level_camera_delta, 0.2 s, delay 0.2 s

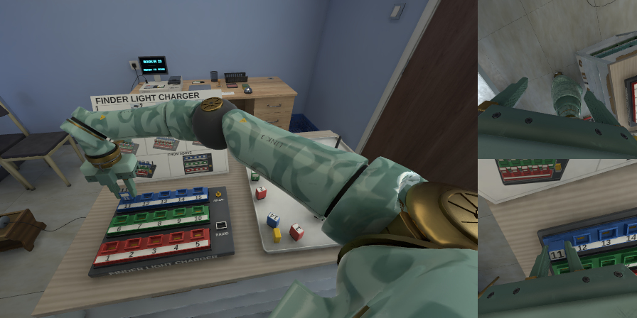R -323 403 348, -1 100 -1, 99 1 15, 29. L -474 242 -135, 0 100 0, 44 0 90, 110. Base. Head -44 39. Camera 473, 0 62 78, 100 0 0

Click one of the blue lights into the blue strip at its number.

R501498501500500500490 L500500500 B500500500
